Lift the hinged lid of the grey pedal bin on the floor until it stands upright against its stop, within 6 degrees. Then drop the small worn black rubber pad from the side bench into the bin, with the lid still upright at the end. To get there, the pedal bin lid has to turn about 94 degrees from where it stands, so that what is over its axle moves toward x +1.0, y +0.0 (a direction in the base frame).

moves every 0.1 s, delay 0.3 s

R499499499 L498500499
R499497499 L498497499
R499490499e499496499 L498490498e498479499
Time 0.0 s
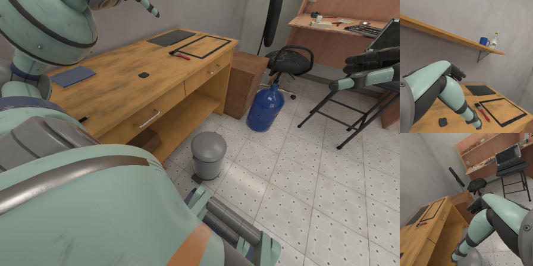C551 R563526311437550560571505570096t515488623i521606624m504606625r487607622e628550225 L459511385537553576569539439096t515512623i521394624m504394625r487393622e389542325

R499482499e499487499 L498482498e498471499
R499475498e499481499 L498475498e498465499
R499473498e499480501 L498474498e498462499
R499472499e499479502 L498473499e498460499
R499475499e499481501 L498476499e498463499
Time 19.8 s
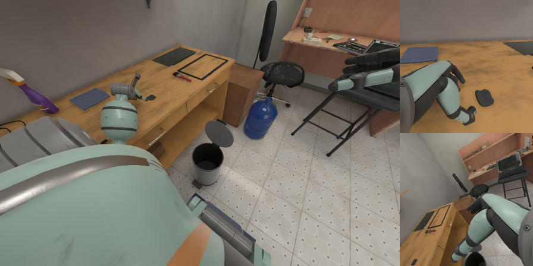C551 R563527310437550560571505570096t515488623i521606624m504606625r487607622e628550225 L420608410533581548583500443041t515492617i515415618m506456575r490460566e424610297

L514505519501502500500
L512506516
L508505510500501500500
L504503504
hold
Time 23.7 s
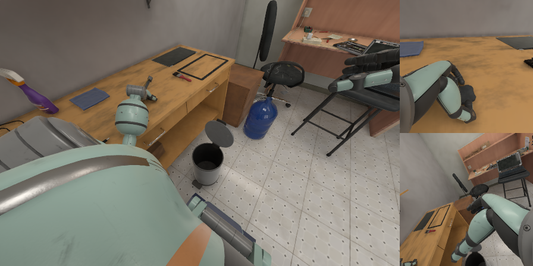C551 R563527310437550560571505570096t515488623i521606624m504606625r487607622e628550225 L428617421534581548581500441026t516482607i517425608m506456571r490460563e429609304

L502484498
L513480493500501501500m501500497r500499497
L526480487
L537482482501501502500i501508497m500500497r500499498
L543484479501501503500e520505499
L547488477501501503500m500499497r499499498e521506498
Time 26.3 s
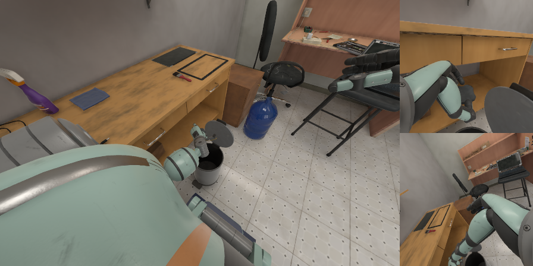C551 R563527310437550560571505570096t515488623i521606624m504606625r487607622e628550225 L504663387533574559565527429026t516481607i516425608m507455563r489458556e444619283

L508548495495509497500e517494527
L509544494494510497500
L509538493493510497500
L507528493494508497500
L505517495495505498500
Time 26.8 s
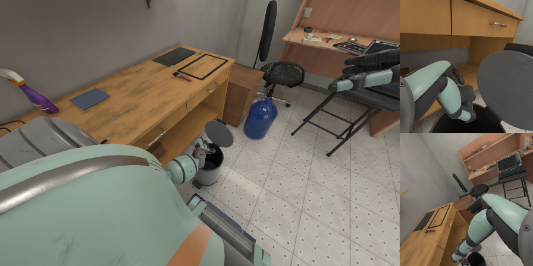C551 R563527310437550560571505570096t515488623i521606624m504606625r487607622e628550225 L510691385546575548554520418026t516481607i516425608m507455563r489458556e450617292

L502507497497503499500
hold
L499497498
hold
Lt500495499i501506498r500499500
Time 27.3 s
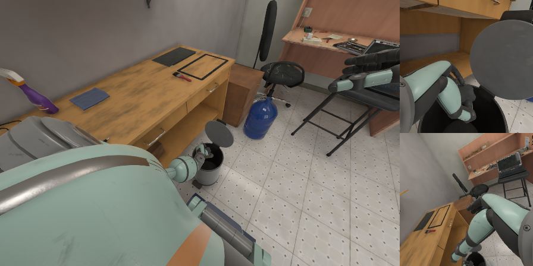C551 R563527310437550560571505570096t515488623i521606624m504606625r487607622e628550225 L513703382554576536545511411026t516481607i516425608m507455563r489458556e455616296

L499497499t500498500i500502500r500499500
L500496499t500501500i500499500r500501500
L499495499t499501500r500501500
L499495499t499501500i500498500
L499495499t500502500i500497500m500500501r500500501
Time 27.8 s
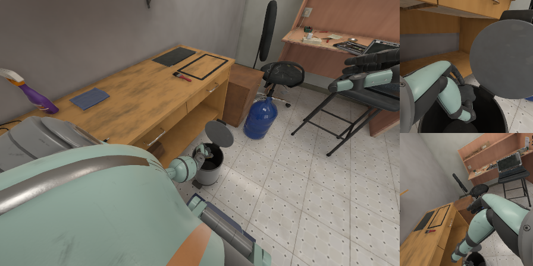C551 R563527310437550560571505570096t515488623i521606624m504606625r487607622e628550225 L514702382553576536545511411026t516482607i516425608m507455563r489457556e455616296

L499494499t500505504i499495503m500501505r500501505
L498491498t500509509i499494507m500502507
L498488497t499510513i499490513m500502508r500501505
L496483496t500510513i500493514m500500506r500501506
L494477494499500499500t502506508m500499504
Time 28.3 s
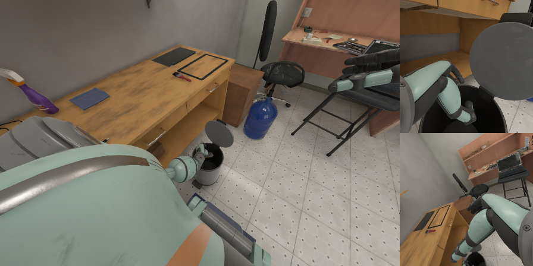C551 R563527310437550560571505570096t515488623i521606624m504606625r487607622e628550225 L513700382553576536545511411034t516487611i515419611m507456567r490459560e452617295

L491472491498500497500t501503504i500497504
L489470489497500495500m499500502
L489472488496501494500t499501500e471495501
L491476489495501494500t499501500m500500501
L492483491496501495500t499501500
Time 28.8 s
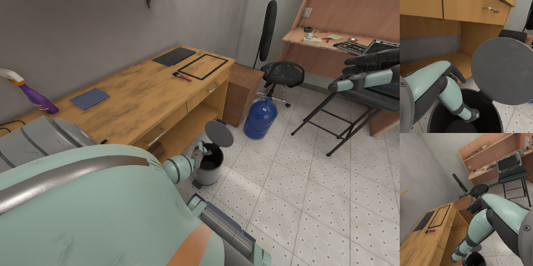C551 R563527310437550560571505570096t515488623i521606624m504606625r487607622e628550225 L510688378556576533545506411049t516497624i515410625m506456574r490460565e438617289

L494488493497501496500
L497493496
hold
hold
hold
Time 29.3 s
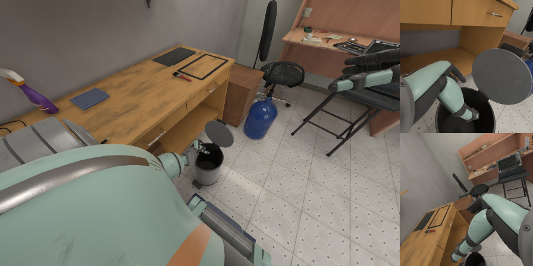C551 R563527310437550560571505570096t515488623i521606624m504606625r487607622e628550225 L507680373563573527543496410050t515498624i515409625m506457575r490460565e427614289

hold
L499499499
hold
hold
hold
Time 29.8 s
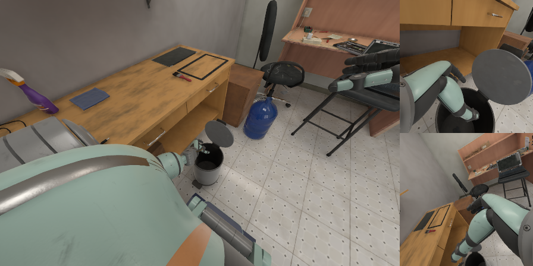C551 R563527310437550560571505570096t515488623i521606624m504606625r487607622e628550225 L507680373563573527543496410050t515498624i515409625m506457575r490460565e426614289

hold
hold
hold
hold
hold
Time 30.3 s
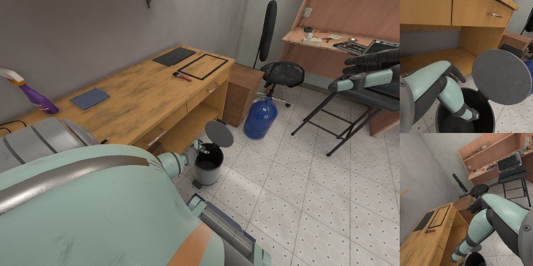C551 R563527310437550560571505570096t515488623i521606624m504606625r487607622e628550225 L507680373563573527543496410050t515498624i515409625m506457575r490460565e426614289

done
